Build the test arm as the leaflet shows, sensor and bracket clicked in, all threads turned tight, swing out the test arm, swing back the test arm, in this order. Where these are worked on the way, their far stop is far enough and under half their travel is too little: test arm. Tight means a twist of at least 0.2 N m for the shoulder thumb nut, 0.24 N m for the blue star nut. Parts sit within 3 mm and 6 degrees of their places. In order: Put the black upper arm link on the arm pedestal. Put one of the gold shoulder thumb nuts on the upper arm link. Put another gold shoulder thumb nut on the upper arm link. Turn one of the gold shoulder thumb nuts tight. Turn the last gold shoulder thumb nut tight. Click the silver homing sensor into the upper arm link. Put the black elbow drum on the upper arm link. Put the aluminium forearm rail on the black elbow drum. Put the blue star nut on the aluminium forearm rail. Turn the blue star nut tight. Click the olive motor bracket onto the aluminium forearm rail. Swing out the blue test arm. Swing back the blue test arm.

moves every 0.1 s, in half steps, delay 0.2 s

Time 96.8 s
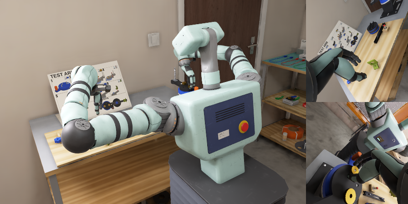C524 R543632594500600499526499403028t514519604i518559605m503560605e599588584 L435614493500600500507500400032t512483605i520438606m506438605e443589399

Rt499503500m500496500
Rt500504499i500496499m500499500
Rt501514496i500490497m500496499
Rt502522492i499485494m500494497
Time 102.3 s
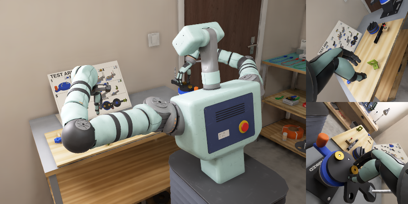C524 R536631606500600501413500450030t513518605i517561606m503561605e616602583 L435614493500600500507500400032t512483605i520438606m506438605e443589399

Rt500504500i500496500m501497500
Rt500506500i500494500m501495500
Rm500495500
Rt500503499i500497499m500499500
R501498497500508500500t500507498i500495498m500499499
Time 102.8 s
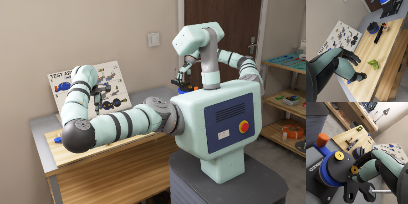C524 R536631606500600501413500450022t513522605i517556606m504556605e616602583 L435614493500600500507500400032t512483605i520438606m506438605e443589399

R501498497500540500500t500508498
R502498499500574500500t501507498i500497499
R504496498501588502500t501508498i500496499
R501496497499584503500t502508498i500495499m500499500
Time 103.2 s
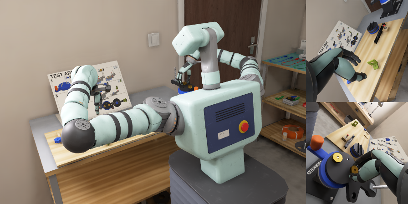C524 R536631606501600501401501486020t512523604i518555605m504556604e621603581 L435614493501600500507500400032t512483605i520438606m506438605e443589399

R499496498499552503500t502509498i499493498
R499496498499518503500t502510497i499492498m500497499
Rt503511497
Rt503512497i500492498
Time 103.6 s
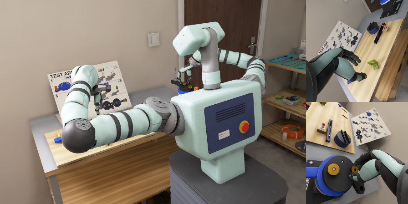C524 R536631606500600500402500518019t512524604i518555605m504555604e627602579 L435614493500600500507500400032t512483605i520438606m506438605e443589399

Rt502510498i500494499
R502496499500496500500t500503499i500498499m500499500
R502498499502486499500t500499500i499501500m500501500
R501498497501450497500t500498500i499501500m500502500
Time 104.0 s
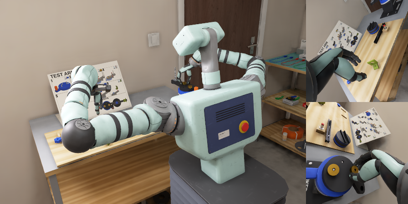C524 R536631606499600500401499515020t512523604i518555605m504555604e627602579 L435614493500600500507500400032t512483605i520438606m506438605e443589399

R502498499499414498500t500498500i500502500m500503500
R502498499500398500500t499498500i500502500m500503500
R502498499500394500500t499498500i500502500
R501496497500394500500
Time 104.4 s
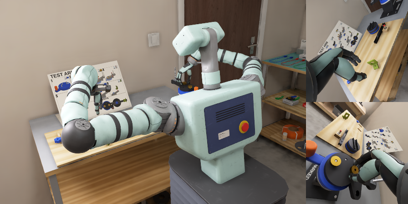C524 R536632606500600501407500462024t512521604i518558605m503558604e619603582 L435614493500600500507500400032t512483605i520438606m506438605e443589399

R500496496499394498500i500502500m500501500
R501496497501394497500t501499500
R501494497502392499500t501499500m500501501
R501494497502392499500i500501500m500501501
